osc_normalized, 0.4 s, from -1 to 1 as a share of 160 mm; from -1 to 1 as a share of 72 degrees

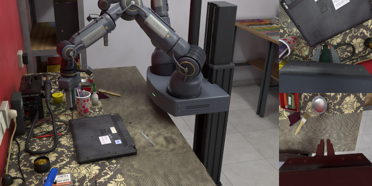R 341 -378 232, 0 0 -100, 0 -100 0, 8. L 568 180 147, 0 0 -100, 47 88 0, 26. Base. Camera 588 1452 747, -22 -89 -41, -97 23 1

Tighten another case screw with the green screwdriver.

[0.000, 0.000, 0.000, 0.000, 0.000, 0.000, 0.84, 0.019, -0.010, -0.105, -0.001, -0.001, 0.141, 1.00, 0.000, 0.000, 0.000]
